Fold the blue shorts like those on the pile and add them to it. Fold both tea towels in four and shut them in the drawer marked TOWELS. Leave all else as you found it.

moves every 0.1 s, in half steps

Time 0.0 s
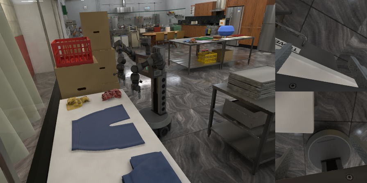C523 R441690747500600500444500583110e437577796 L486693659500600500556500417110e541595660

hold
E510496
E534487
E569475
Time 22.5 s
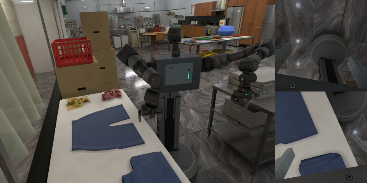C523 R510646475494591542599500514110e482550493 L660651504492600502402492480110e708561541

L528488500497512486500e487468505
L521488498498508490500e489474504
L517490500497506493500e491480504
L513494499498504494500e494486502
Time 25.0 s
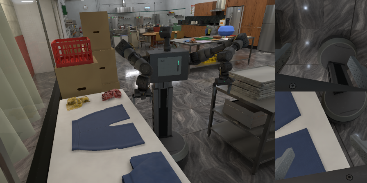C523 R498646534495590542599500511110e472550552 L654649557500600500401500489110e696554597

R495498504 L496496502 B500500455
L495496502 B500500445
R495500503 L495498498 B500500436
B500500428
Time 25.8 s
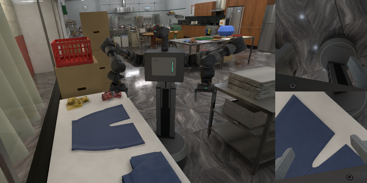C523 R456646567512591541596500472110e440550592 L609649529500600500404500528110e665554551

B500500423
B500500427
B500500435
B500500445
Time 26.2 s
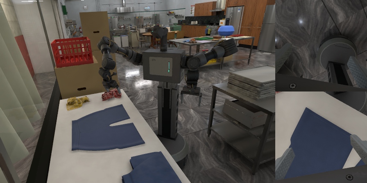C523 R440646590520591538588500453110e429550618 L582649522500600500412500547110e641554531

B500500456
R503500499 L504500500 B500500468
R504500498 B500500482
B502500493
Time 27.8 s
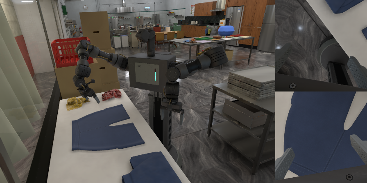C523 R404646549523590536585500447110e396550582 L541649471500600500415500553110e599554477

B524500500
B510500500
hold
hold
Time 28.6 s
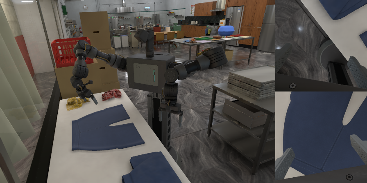C523 R402646545522590536585500447110e393550577 L539649468500600500415500553110e596554472

E530520
E556538
E571548
E564543
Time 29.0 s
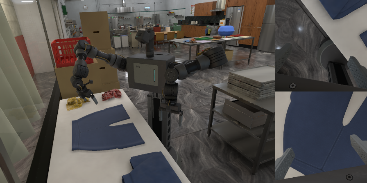C523 R403646546522591536585500447110e393550577 L540649468500600500415500553110e596554472

hold
hold
hold
hold
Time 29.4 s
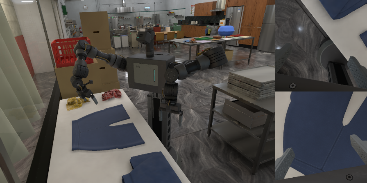C523 R403646546522591536585500447110e393550577 L540649468500600500415500553110e596554472

hold
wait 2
R500502500 L500502500
R500514500e500516500 L500514500e500516500
R500534500e500534500 L500534500e500534500
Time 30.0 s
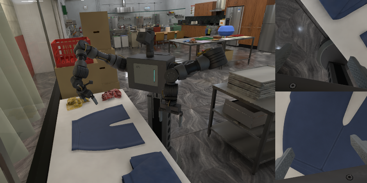C523 R403648546522591536585500447110e393550577 L540651468500600500415500553110e596555471

R500550500e500550500 L500550500e500550500
R500558500e499554499 L500558500e499554499
R500558500e499554499 L500558500e499554496
R500552503e497550500 L501552501e499550499
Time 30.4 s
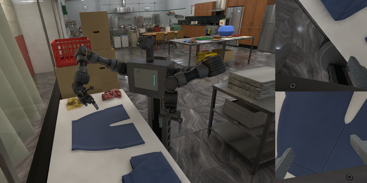C523 R403659546522590536585500447110e393561577 L540662468500600500415500553110e596565471

R500540500e501544501 L500540500e501544501
R500526500e503532503 L500526500e503532506
hold
hold
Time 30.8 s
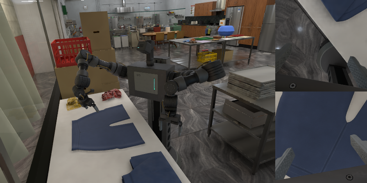C523 R402663546522591536585500447110e393567577 L540666468500600500415500553110e596572472

hold
hold
hold
R497508486500514503497e492518497 L490506504500514500497e492512491
R496512473501528507493e485532493 L480510508500528500493e483522486
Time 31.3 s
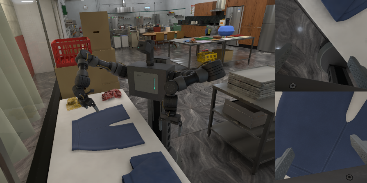C523 R402663545523591536583501445110e393568577 L539667468500600500417500555110e596572471

R492516463501536510500 L473514512500536500500
R491518462501536510497 L472514511500536500497
R492518463500536508500 L473514512500536500500
R495516463500536508497 L473514512500538500497
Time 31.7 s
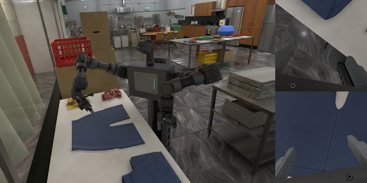C523 R401667538525592530567506426100e391574575 L534669470500600500432500574100e590575469

R494514462500536508500 L473514512500538500500
R492516460500536508497 L473514509500536500496
R492516463500536508500 L473514509500536500500
R492516463501536510496 L473514509500536500497
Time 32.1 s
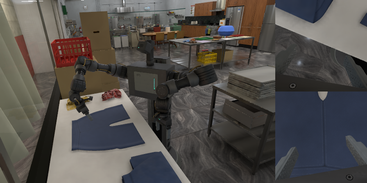C523 R400670530527593524547510412094e390579572 L529672472500600500453500588093e584576467

R492516463501536510500 L474514511500536500500
R492516463501536510497 L474512511501536501497
R492516463500536508500 L474514511501538501500e468500498
R491516462500536508497 L473514512500538500496
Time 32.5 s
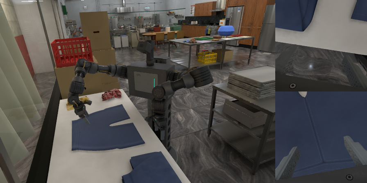C523 R398673523526595519524513404087e390583569 L524675474500600501476499597087e578577466

R491516462500534508500 L474514511499536501500
R491516462500536508496 L472512511500536500497
R492516463501536510500 L473514509500536500500
R492516463501536510497 L474514511500536500497
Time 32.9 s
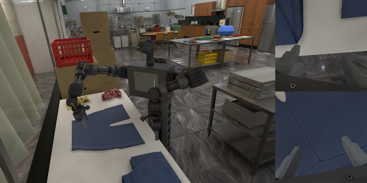C523 R396676516524596513499514401080e391587566 L518677476500600500501500600080e570578466

R491516464501536510500 L474514511500536500500
R492514463500536508497 L474512511500536500496
R491514462500536508500 L473514512500536500500
R489516463500534508496 L474514511500536500497
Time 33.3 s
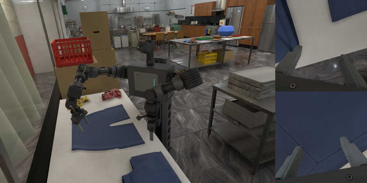C523 R395679509521597508474514404074e393592562 L513680478500600500525500597073e564579465

R491516462500534508500 L473514509500536500500
R492516463500536508497 L473512509501536501497
R491516464501536510500 L474512511501536501500e469502505
R491516464501536510497 L474512511500538500496
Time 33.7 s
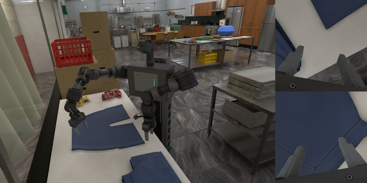C523 R393682501517598504451512414067e396596557 L508683480500600501548499588067e558581466

R491514464501536510500 L474514511499536501500
R489514463500536508496 L474514511500536500497
R489516463500536508500 L474514511500536500500
R491516462500534508497 L473514509500536500497
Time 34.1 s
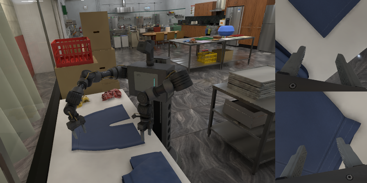C523 R391685494512599501431509428060e401601551 L503685482500600500568500573060e551582467

R491516464501536510500 L472514511500536500500
R489514463501536510497 L473512512500536500496
R489516466501536510500e556532460 L474512511500538500500
R489516466501534510497e563538456 L476514509499536501500
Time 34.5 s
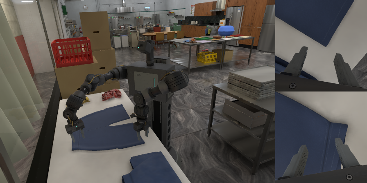C523 R389688487506600500415505447054e411607543 L497688485500600500584500554053e545583468

R491514470500530508500 L479512510500532500500
R492510472500526508500 L480510508500526500497
R493508479500520506500 L484506507500520500500
R496506484500514503500 L489506505500514500500
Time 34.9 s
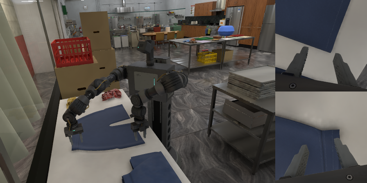C523 R387690482501600500407501463051e421614537 L494690486500600500593500537050e540585469

R499502493500508503500 L494502503500508500500
R500500497
hold
hold
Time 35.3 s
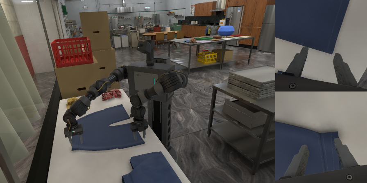C523 R387691481500600500406500467051e422615537 L493691486500600500594500533050e539585469

hold
R497516500499500499500 L497520500
R497520500 L493536501
L496534501
hold
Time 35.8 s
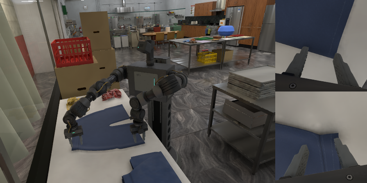C523 R387693481500600500406500467051e422617537 L492696486501600500594499534050e538589469

hold
L501498501
hold
hold
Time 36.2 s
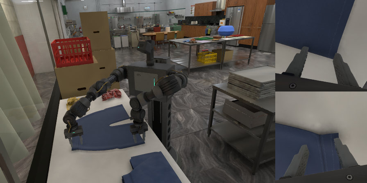C523 R387693481500600500406500467051e422617537 L492696486500600500594500534050e538589469

Re490488504
Re484478510
R500502500496500499500 L500500500
R499508499487500496500 L499502501
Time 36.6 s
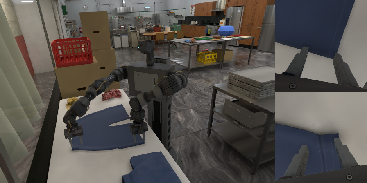C523 R387693481500600499406500466051e419614538 L492696486500600500594500534050e538589469

R497514500479500493500 L497506500
R496514499473500490500 L497508500
R496510496469500488500 L497508500500500503500
R499510493466500488500 L499508501
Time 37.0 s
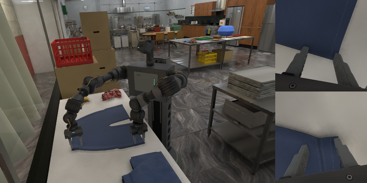C523 R386696480506598483406500466051e402612549 L491697486500600500594500533050e537590468

R500510492468500490500 L500508500
R501510496479500493500 L500510500
R501512499490500496500 L500512500e491502503
R501514499 L500514500e491504503
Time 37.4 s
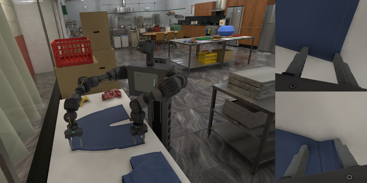C523 R386698479511594468406500466051e391615560 L491699487499600500594501534050e537591468

R500514500 L501514499
R500512500 L500512500
R500508500500500500497 L500508500
R501506501500500500496 L500506500
